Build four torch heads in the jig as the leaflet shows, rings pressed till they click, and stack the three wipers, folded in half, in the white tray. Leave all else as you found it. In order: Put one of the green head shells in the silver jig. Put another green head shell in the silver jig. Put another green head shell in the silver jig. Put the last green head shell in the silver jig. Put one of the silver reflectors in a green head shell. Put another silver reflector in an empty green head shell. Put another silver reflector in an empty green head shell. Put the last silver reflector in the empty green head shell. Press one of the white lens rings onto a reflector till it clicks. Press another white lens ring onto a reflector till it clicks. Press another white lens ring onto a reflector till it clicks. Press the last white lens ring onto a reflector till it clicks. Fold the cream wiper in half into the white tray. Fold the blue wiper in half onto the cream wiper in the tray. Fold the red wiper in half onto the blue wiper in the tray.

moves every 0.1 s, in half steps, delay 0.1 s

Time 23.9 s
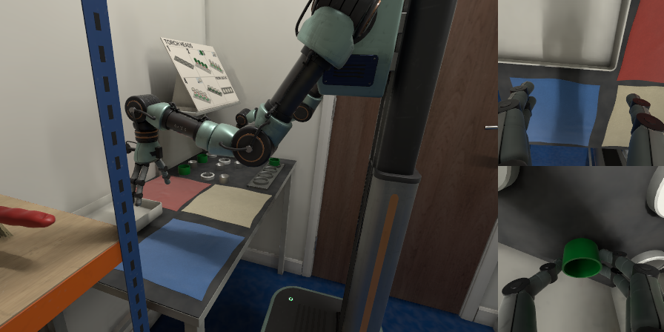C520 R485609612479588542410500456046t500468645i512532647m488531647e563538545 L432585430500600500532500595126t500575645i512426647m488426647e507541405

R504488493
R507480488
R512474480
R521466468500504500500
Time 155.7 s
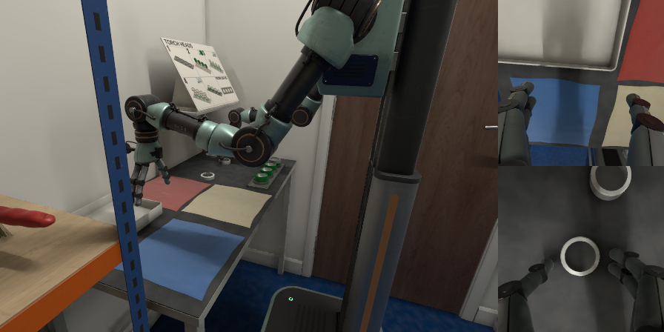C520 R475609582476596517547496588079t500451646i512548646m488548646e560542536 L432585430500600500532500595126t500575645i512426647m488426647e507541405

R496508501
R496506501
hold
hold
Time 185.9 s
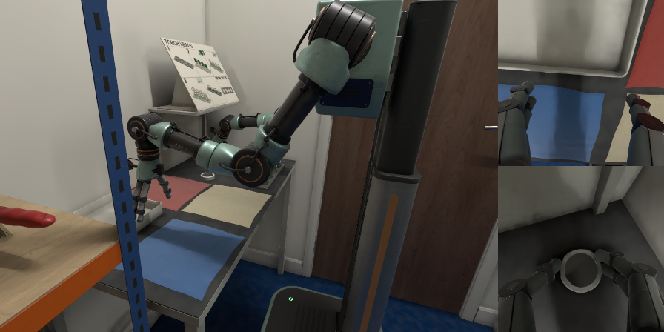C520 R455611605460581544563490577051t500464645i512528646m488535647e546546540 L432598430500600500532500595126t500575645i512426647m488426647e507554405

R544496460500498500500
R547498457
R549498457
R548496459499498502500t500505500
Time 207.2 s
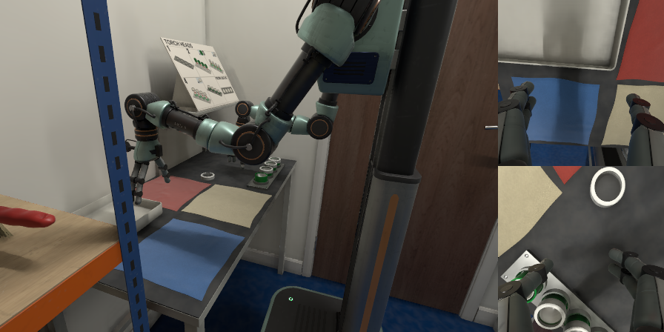C520 R490598533487599494453499588079t500451645i512547647m488548647e573550511 L432584430500600500532500595126t500575645i512426647m488426647e507540405

R461508490500530508500
R463508490500530508500
R461506490500532508500
R463506490500530506500
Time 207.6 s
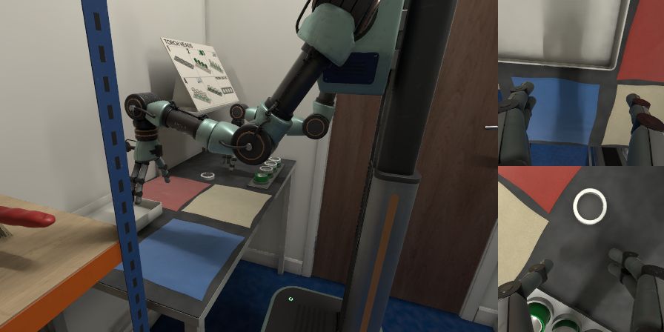C520 R481600531480598497475498597079t500451645i512547647m488548647e568549507 L432584430500600500532500595126t500575645i512426647m488426647e507540405

R465508491500528506500
R463510492500524506500
R462512494500520506500
R463512498501512504500
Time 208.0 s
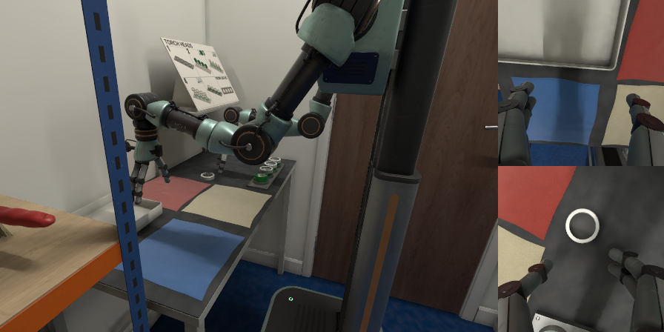C520 R472602529476597501494497600079t500451645i512547647m488548647e563548503 L432584430500600500532500595126t500575645i512426647m488426647e507540405

R465514499501506502500
R469514500
R475512501
R483506502
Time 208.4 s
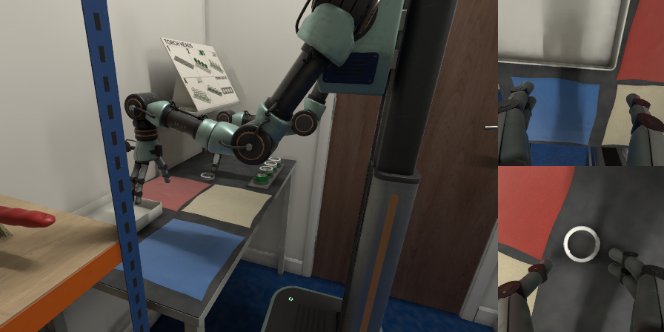C520 R464606529474597503499497600079t500451645i512547647m488548647e556546503 L432584430500600500532500595126t500575645i512426647m488426647e507540405

R491502502
R498500499
hold
hold
R500500500
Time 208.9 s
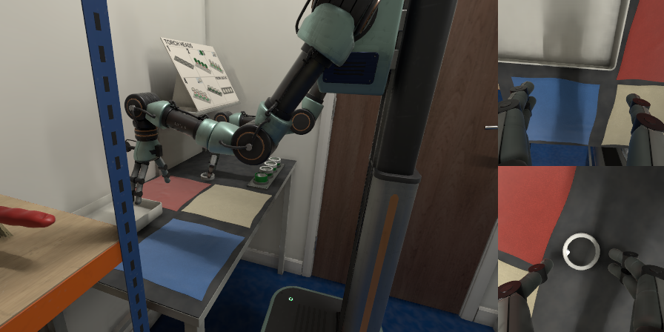C520 R462607529474597503499496600079t500451645i512547647m488548647e554545504 L432584430500600500532500595126t500575645i512426647m488426647e507540405

R498502499
R496504501
R494506500
R491510502
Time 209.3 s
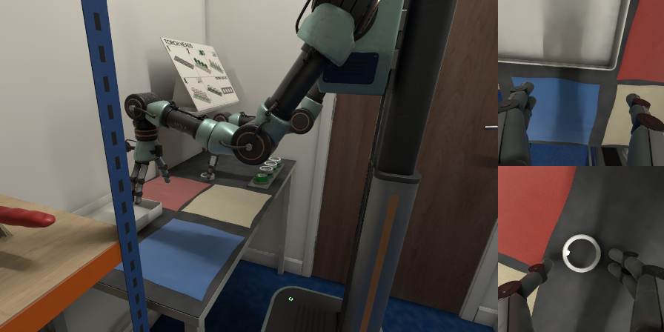C520 R461608529474597503499497600079t500451645i512547647m488548647e553545504 L432584430500600500532500595126t500575645i512426647m488426647e507540405

R491512502
R494510500
R494508500
R496506501
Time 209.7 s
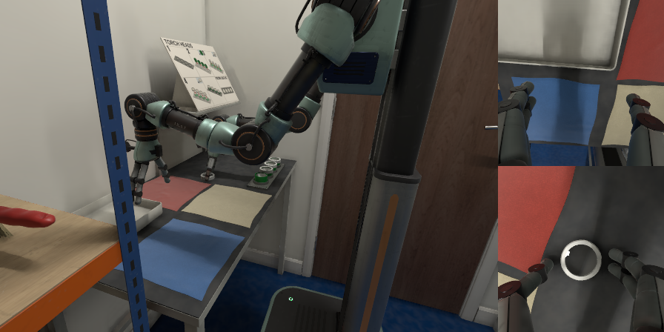C520 R459611529474597503499497600079t500451645i512547647m488548647e551544505 L432584430500600500532500595126t500575645i512426647m488426647e507540405

hold
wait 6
Rt500506500i500495500m500495500
hold
R502498501t500505500m500495500
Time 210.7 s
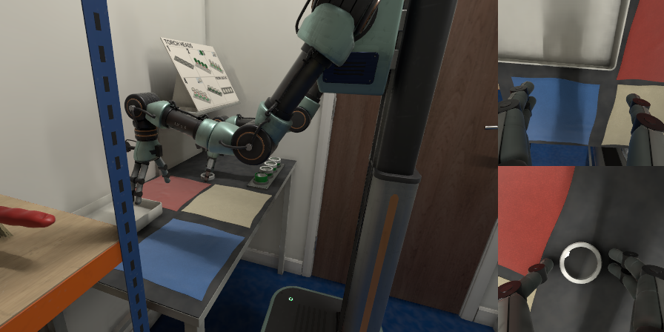C520 R459611530474597503499496600078t500452645i512547647m488547647e550544506 L432584430500600500532500595126t500575645i512426647m488426647e507540405

Ri500495500m500495500
Rt500504500i500495500m500495500
Rt500504500i500495500m500495500
Rt500505500i500495500m500495500
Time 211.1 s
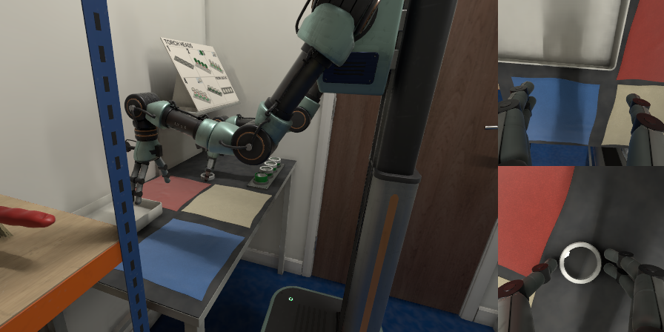C520 R459611530474597503499497600065t500458645i512540647m488540647e550544506 L432584430500600500532500595126t500575645i512426647m488426647e507540405

Rt500505500i500495500m500495500
Rt500505500i500495500m500495500
Rt500505500i500495500m500495500
Rt500499500i500495500m500499500
Rt500503500i500498500m500498500
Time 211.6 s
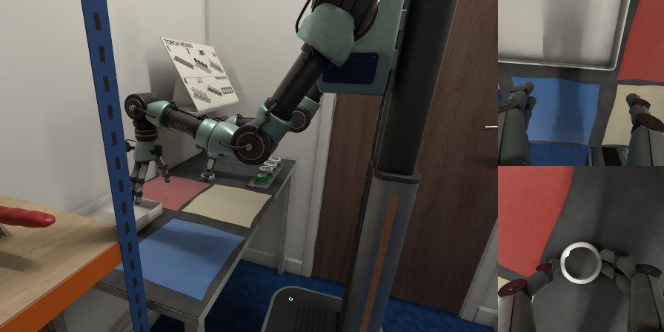C520 R459611530474597503499496600056t500462646i512534647m488536647e550544506 L432584430500600500532500595126t500575645i512426647m488426647e507540405

Rt500506499i500496499m500496499
Rt500509499m500495499
Ri500495499m500494499
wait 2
R504498499
R508498500
R516496502
R522496504
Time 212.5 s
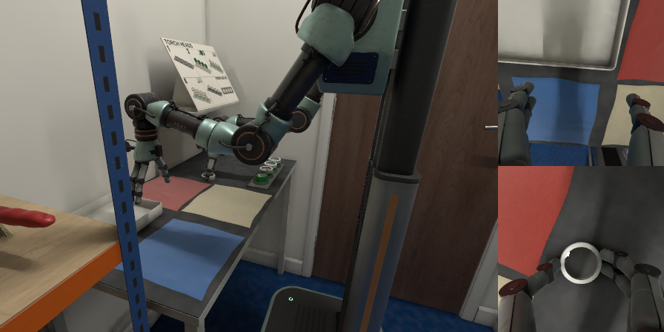C520 R460611530474597503499497600054t500463646i512534647m488535647e551544506 L432584430500600500532500595126t500575645i512426647m488426647e507540405

R530496504
R540498507
R545498508
R550498507
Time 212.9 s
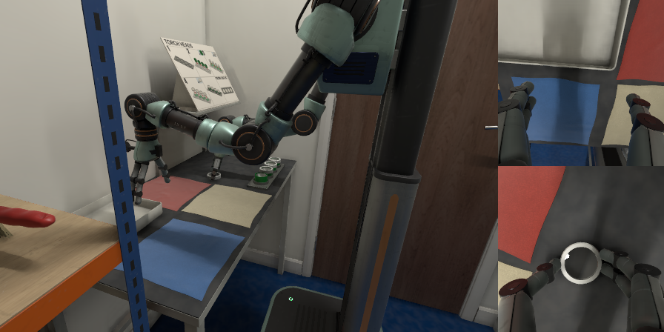C520 R467611531474597503499496600054t500463646i512534647m488535647e557546505 L432584430500600500532500595126t500575645i512426647m488426647e507540405

R552498508
R551498510
R547498509
R545500508
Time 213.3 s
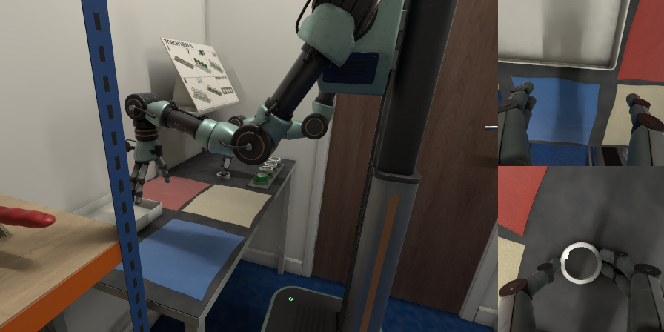C520 R477611533474597503499496600054t500463646i512534647m488535647e567549506 L432584430500600500532500595126t500575645i512426647m488426647e507540405

R536500505
R526498503
R518498503
R510500501
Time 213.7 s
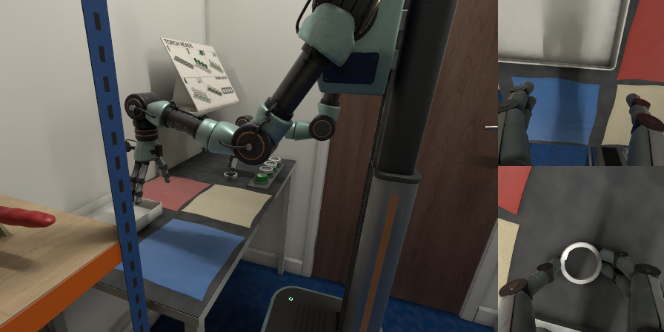C520 R484611534474597503499496600054t500463646i512534647m488535647e575550506 L432584430500600500532500595126t500575645i512426647m488426647e507540405

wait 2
R502498501
hold
Rt500505499i500496499m500496499
Rt500502500i500499500m500499500
R502498499t500499500i500501500m500501500
Rt500498500i500502500m500502500
